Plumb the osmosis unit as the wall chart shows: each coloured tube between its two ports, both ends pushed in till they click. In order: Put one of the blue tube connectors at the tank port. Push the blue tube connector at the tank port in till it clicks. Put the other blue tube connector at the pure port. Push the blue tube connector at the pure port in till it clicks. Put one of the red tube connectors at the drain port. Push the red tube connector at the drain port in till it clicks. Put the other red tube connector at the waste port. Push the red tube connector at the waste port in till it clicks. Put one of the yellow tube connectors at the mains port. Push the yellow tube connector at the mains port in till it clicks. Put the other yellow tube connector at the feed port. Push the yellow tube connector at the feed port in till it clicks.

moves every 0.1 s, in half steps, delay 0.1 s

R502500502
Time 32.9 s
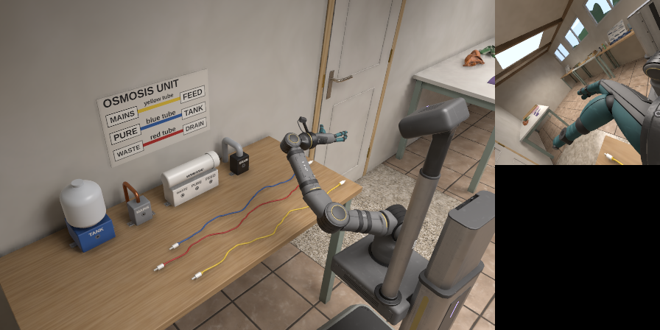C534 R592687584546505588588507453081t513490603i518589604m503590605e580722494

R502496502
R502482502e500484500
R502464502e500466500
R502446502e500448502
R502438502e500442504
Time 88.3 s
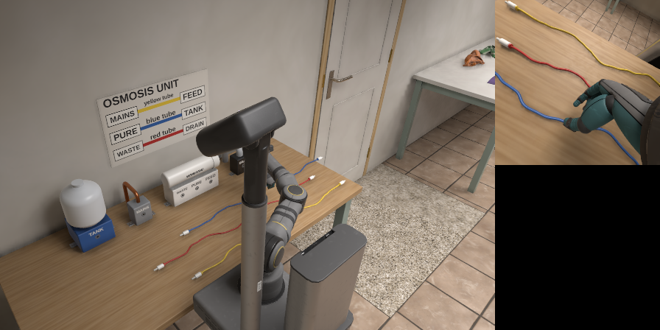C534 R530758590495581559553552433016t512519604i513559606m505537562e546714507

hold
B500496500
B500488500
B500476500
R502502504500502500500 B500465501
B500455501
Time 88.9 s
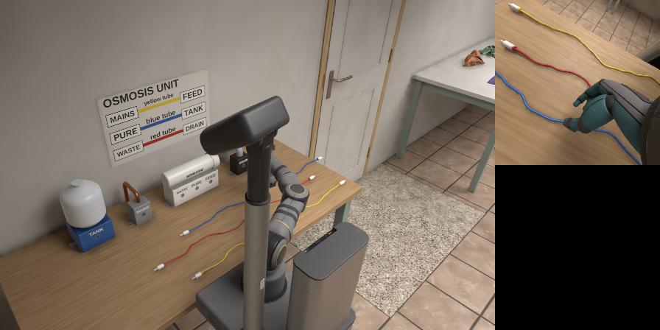C534 R533758593495581559553552433016t512519604i513559606m505537562e549714510

B500447501
B500440501
B500434502
B501430502
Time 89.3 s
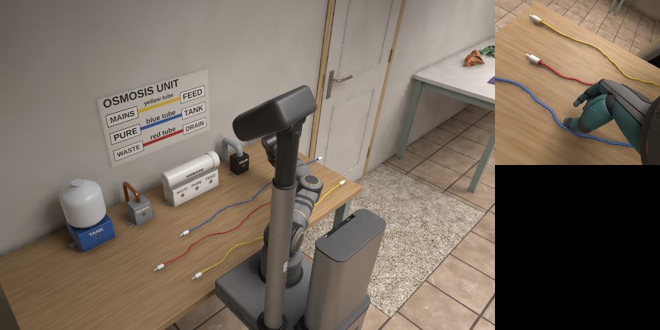C534 R548758607495581559553552433016t512519604i513559606m505537562e564714524

B501428501
B500428501
B500430501
R500498498 B500433502
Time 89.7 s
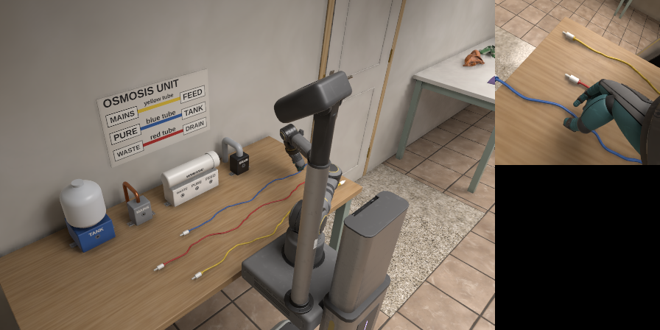C534 R569758627495581559553552433016t512519604i513559606m505537562e585714544

B500438502
B500445501
B501453500
B501462501
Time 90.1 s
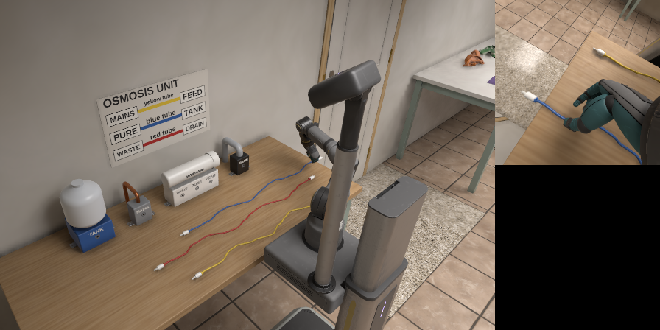C534 R588758644495581559553552433016t512519604i513559606m505537562e604714561

B500473501
B499484500
hold
hold
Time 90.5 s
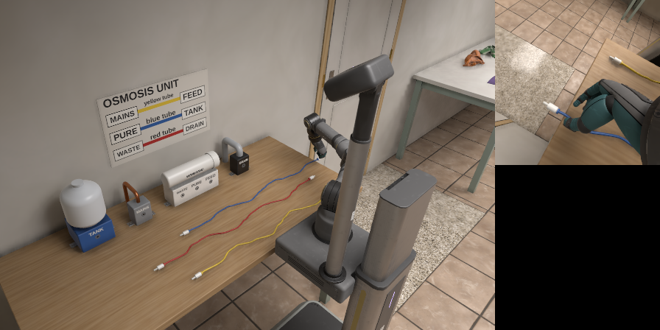C534 R596758652495581559553552433016t512519604i513559606m505537562e613714569

hold
hold
hold
Re502490500
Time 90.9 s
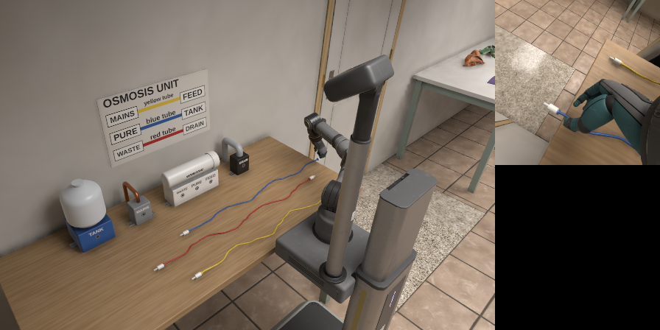C534 R596758652495581559553552433016t512519604i513559606m505537562e613714569

hold
hold
R498500500
Re490412497
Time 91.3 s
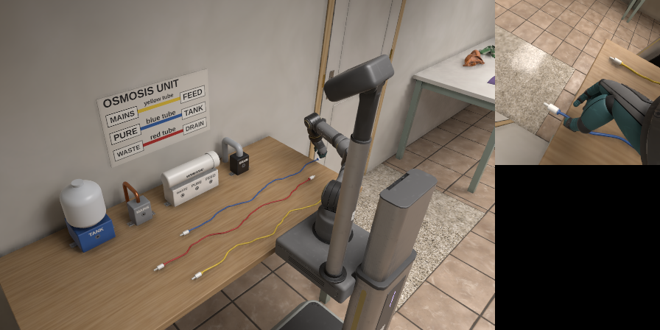C534 R596758652495581559553552433016t512519604i513559606m505537562e613712569

Re482390496
Re475386492
Re471422493
Re465440495
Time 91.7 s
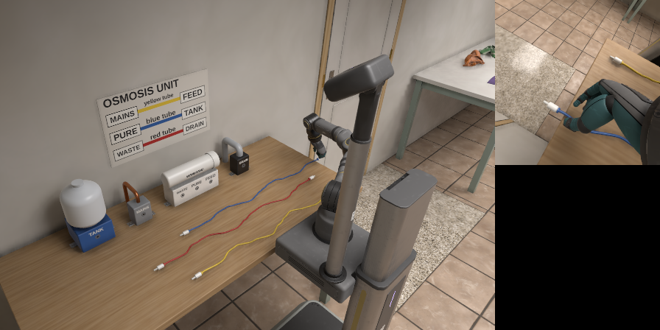C534 R596758652495581559554552433016t512519604i513559606m505537562e611699569

Re463448495
hold
hold
hold
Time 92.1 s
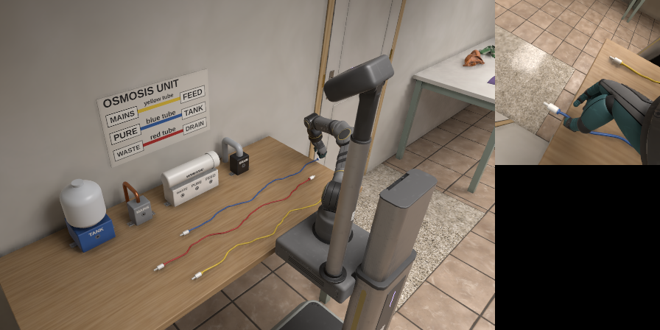C534 R596758652495581559553552433016t512519604i513559606m505537562e605690568

hold
R509510507498502498500t500502500i500498500
R516520517496502496500t500503500i500496500
R521534526493504495500t501507499i501492498m500500498
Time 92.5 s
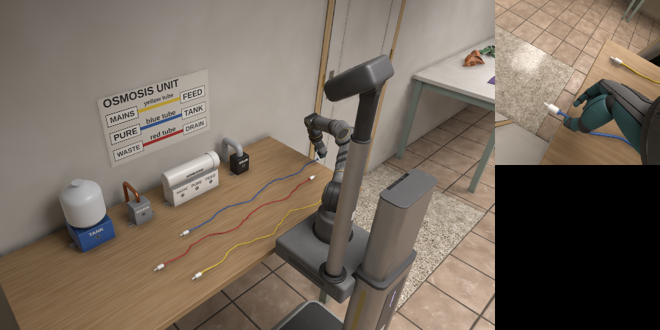C534 R597759652495581559553552433015t512520604i513559606m505537562e605690568

R521540532493504495500t500501500i500498500m500500501
R517544533i500502500m500500501
R513542529498502496500m500500501
R506534524
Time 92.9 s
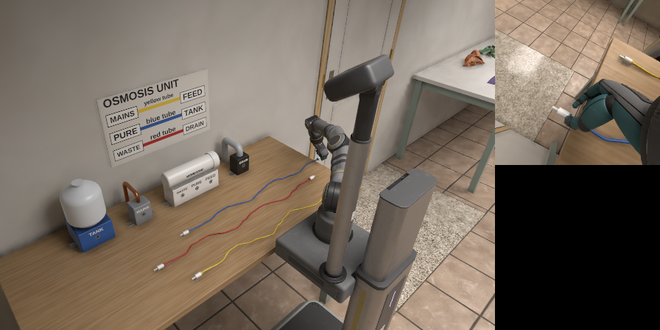C534 R600766657498583556553548430011t513522604i513556605m505537563e599700572

R502526518
hold
hold
hold
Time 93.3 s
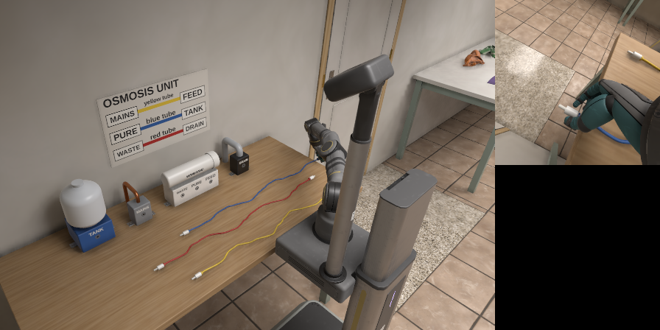C534 R601770660499583555553547430013t513522604i513558605m505537562e593709574

R500500500t500503500i500498500
Rt500505500i500496500
Ri500496500
Rt500504500i500495500
Rt500504500i500495500
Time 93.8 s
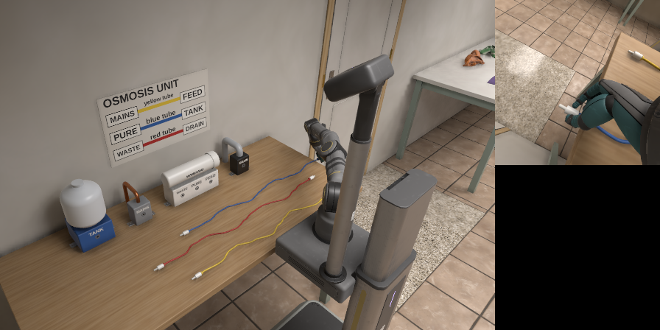C534 R601770660499583555553547430007t513526604i513554606m505537562e593709574

Rt500504500i500495500
Rt500501500i500497500
Rt501503499i501495499
Rt501507497i502491496m500500497
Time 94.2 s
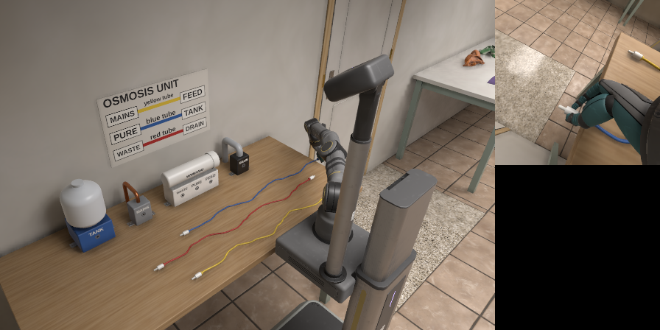C534 R601770660499583555553547430004t513527605i513551606m505537562e593709574

Rt501509497i502490496
Rt500511497i501490497
Rt501511497m500500497
hold
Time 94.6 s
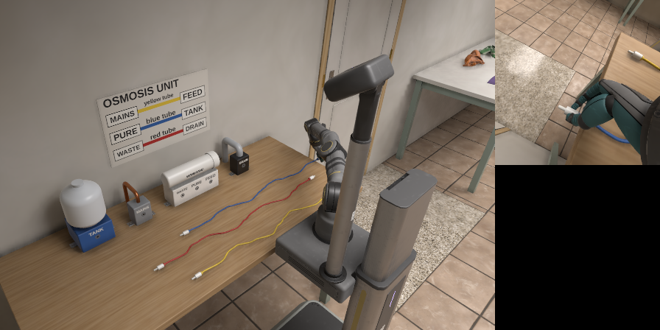C534 R601770660499583555553547430003t513528604i513550605m505537560e593709574

Rm500500497
hold
hold
R498482498t501513496i502487495m500500498
R491466493m500500498
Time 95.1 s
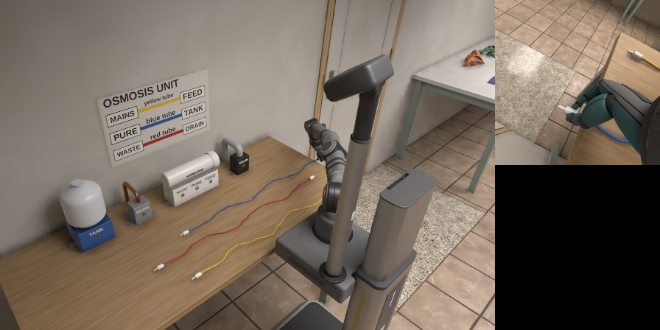C534 R601770660499583555553547430002t513528604i513550606m506537556e593709574

R474454478498500496500t502514496i503486495m500500498
R454458460493500491500t502514495m500500498
R439472446489498485500
R430486438486498481500
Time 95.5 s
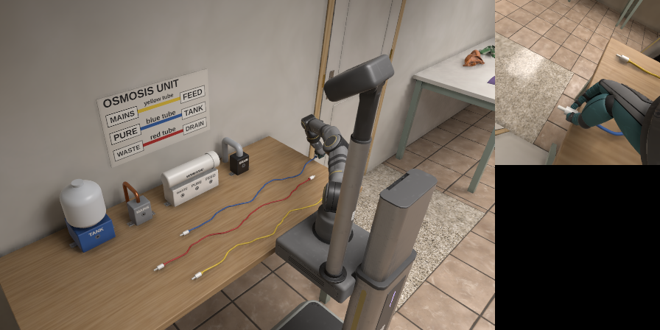C534 R596763656502584554555544429002t513529604i515549606m506537554e595701573

R428498437486498479500
R426506437484498479500
R425510435484498479500
R426514437484496479500
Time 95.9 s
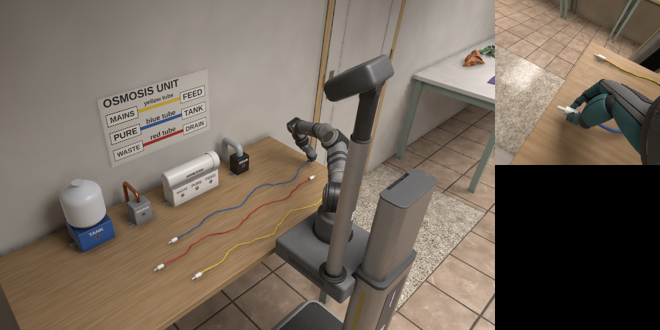C534 R584763645512587547560532427001t513529604i515550606m506537553e593695572

R428514437484496479500
R432516440486498479500
R441516449486498483500
R452516460491498487500
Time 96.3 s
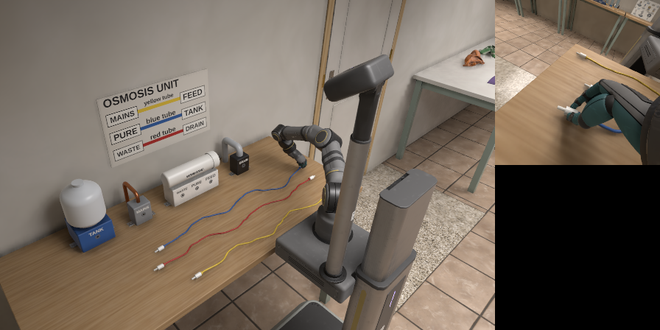C534 R573766634522589540565518426001t512529604i515550606m506537553e585694572

R472510477493498493500t503513495m500501499
hold
hold
R500500500
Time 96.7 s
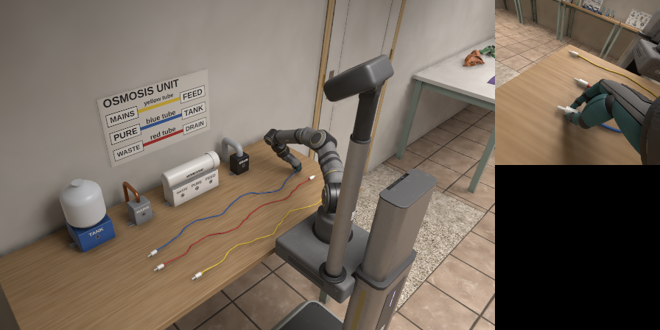C534 R568767630525589537566512426002t513529604i515550606m506538553e581696573

hold
Rt503510497i501489496
Rt501503499i500496499
Rt500499500i500501500
hold
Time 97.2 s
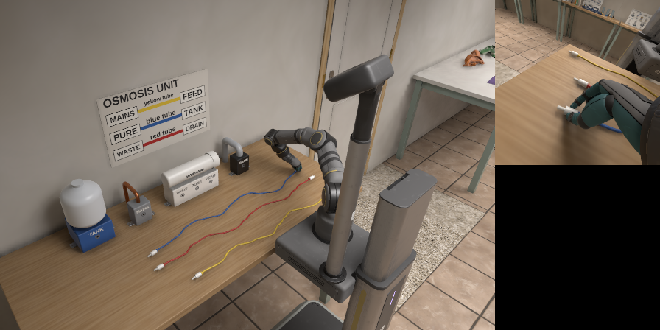C534 R568767630525589537566512426003t513528604i515550606m506538553e581696573

Rt500498500i500502500
Rt500498500i500502500
Rt500494500i500506500m500500502
Rt500494500i499507499m500499505
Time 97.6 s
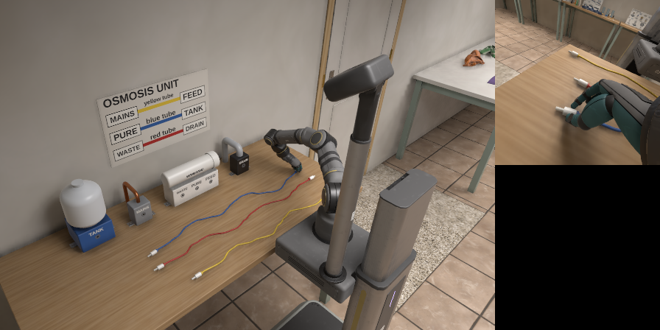C534 R568767630525589537566512426006t513526604i515553606m506538553e581696573

Rt500495500i498505499
Rt500497500m500500505
R500496498m500500505
R500478498
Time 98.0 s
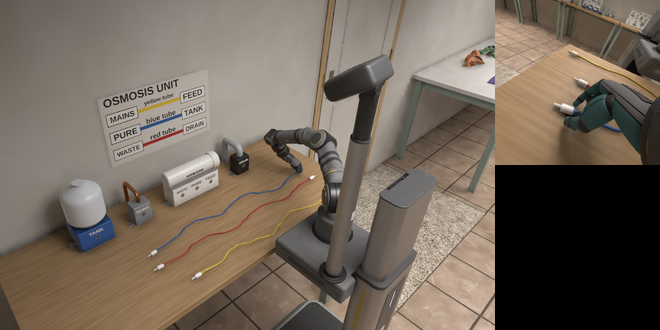C534 R568767630525589537566512426014t513521604i513558605m506537558e581696573

R497458494m500499503
R493446489500488500500
R488448481500476498500
R482460476502464498500
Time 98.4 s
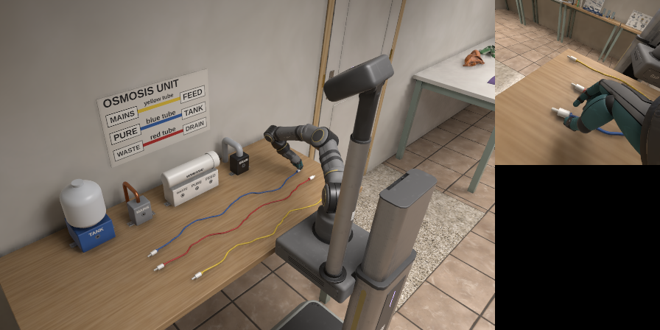C534 R567761629524589538568512428014t513520604i513559605m506536562e582692572

R479470472502458498500
R475478470502454498500
R475482468502452498500
R475484468502452498500
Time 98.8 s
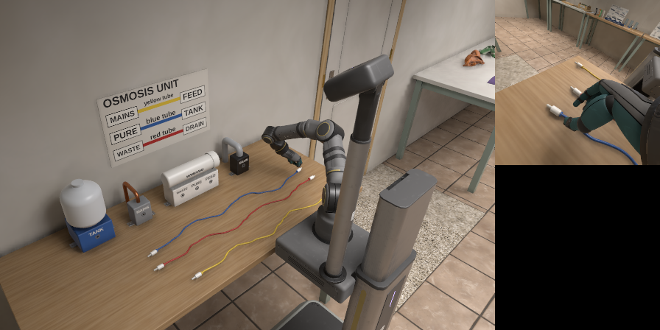C534 R563756624515589544584512447014t513520604i513559605m506536562e585682568

R473486468502452498500
R473488470502452498500
R471492471500452498500
R471494471500452498500
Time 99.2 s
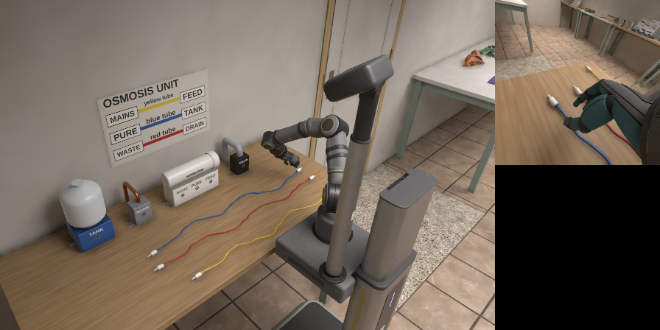C534 R558754619503588548596511474014t513520604i513559605m506536562e587674563

R471494471502452498500
R469494471502452498500
R469494473502452498500
R467494473502452498500
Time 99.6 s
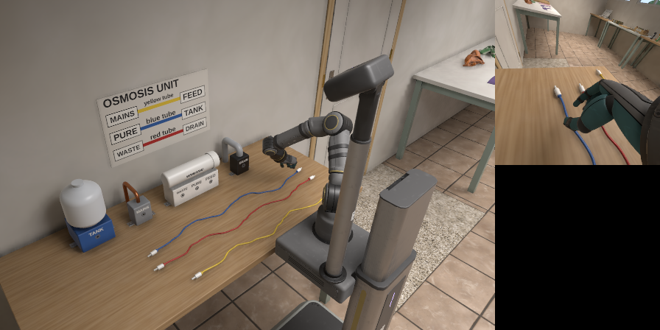C534 R553753614491587548600510502014t513520604i513559605m506536562e588668558

R467496475502452498500
R466496477502452498500
R464498479500452498500e510484479
R462498484500452498500e510486483
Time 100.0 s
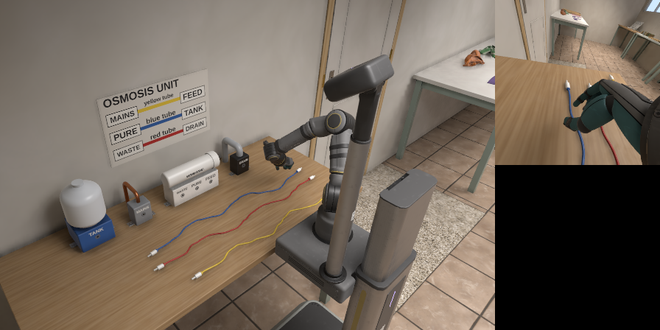C534 R547752610479587544595508530014t513520604i513559605m506536562e589664553

R458498486502452498500e511490485
R457496490502452500500
R455498492502452500500
R453498494502452498500
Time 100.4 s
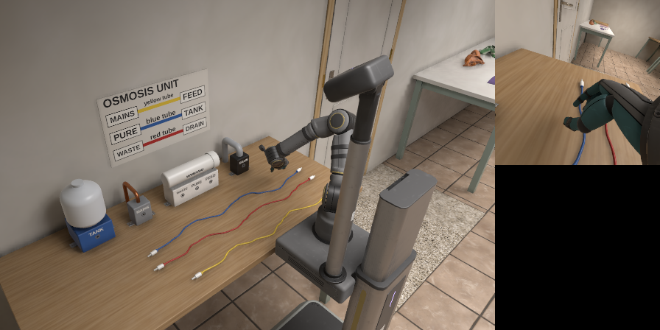C534 R539752607468587537583507556014t513520604i513559605m506536562e590662550

R451498497502452498500
R449498497502452498500
R449500497502452500500
R451500497502452500500
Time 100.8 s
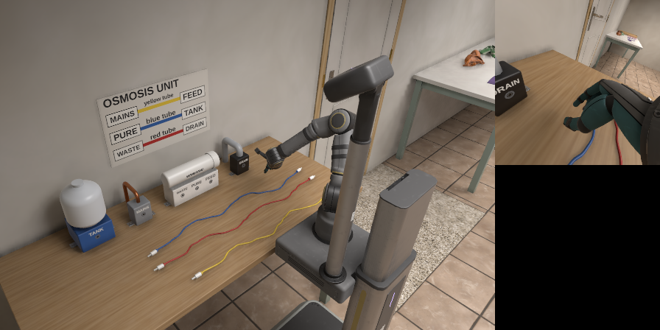C534 R531751606460587528564505577014t513520604i513559605m506536562e591661549

R451500497502452500500e511506507
R453500496502452498500
R455500494502452498500
R457500490502452498500
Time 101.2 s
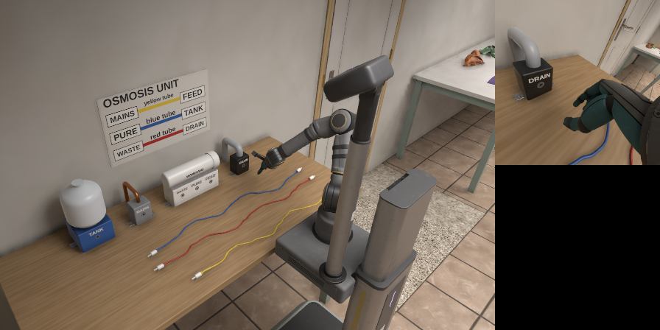C534 R522752605454587517540503592014t513520604i513559605m506536562e592661550

R459502488502452500500
R461502488502452500500
R463502488502452500500e511508509
R464502485502452498500e509508509
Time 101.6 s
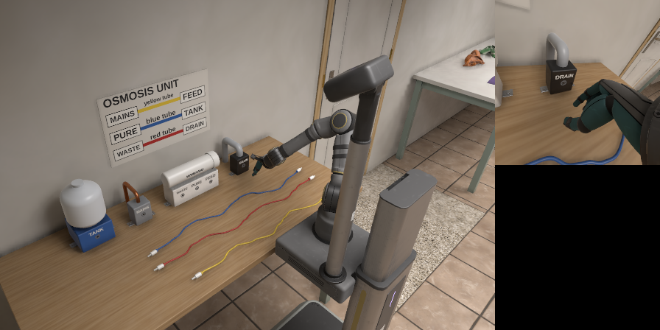C534 R515752602452588504513502599014t513520604i513559605m506536562e593662551

R464502483502452498500e507508509
R468502477502452498500e505506506
R471502469502452498500e504504502
R482502456502452498500e510498497
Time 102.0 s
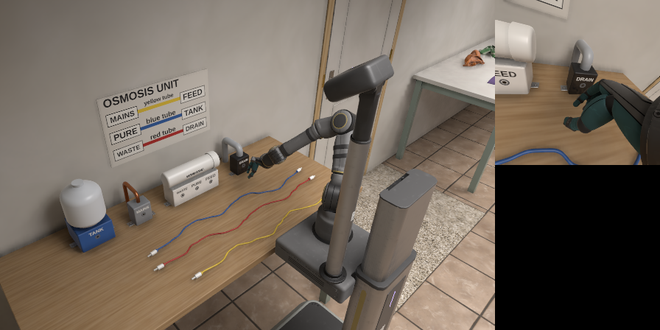C534 R509752598454589492484501599014t513520604i513559605m506536562e594663552

R490504443502452500500e513496493
R499506430500452500500e521494490
R503506423500452498500e523496490
R503508421500452498500e519496492
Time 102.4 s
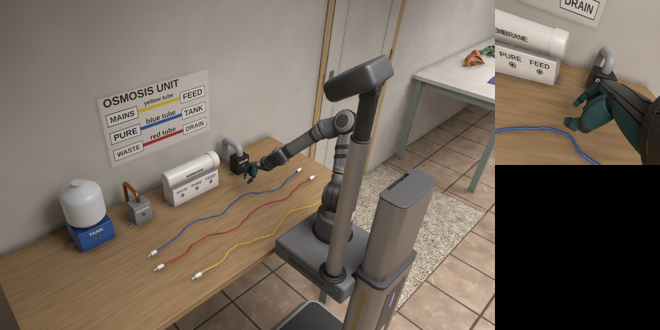C534 R508753588459589481457500590014t513520604i513559605m506536562e596663551

R499510428502452498500
R492516440502452498500
R488518455502454498500
R489514473500468498500
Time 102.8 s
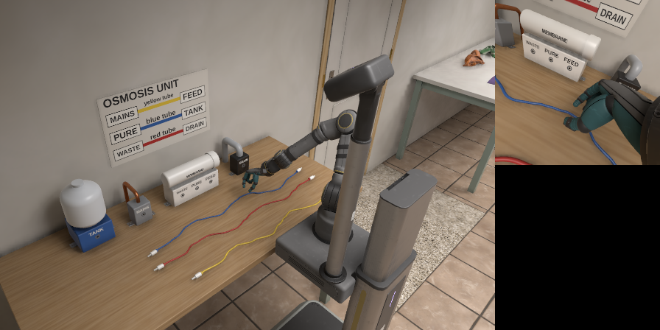C534 R508755576467590472434499575014t513520604i513559605m506536562e598663551

R495508488500482500500
hold
hold
hold
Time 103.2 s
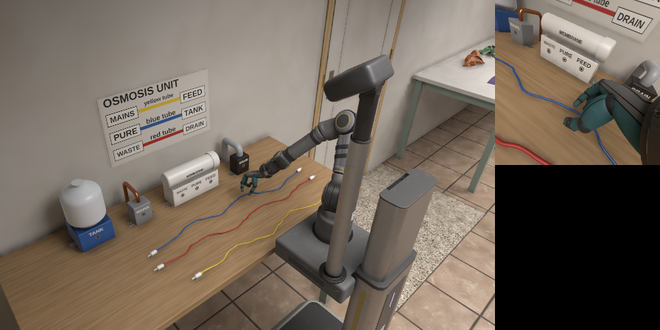C534 R507757573471590468426499567014t513520604i513559605m506536562e597664552

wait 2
B500502500
B500508500
B500518500
B500529499
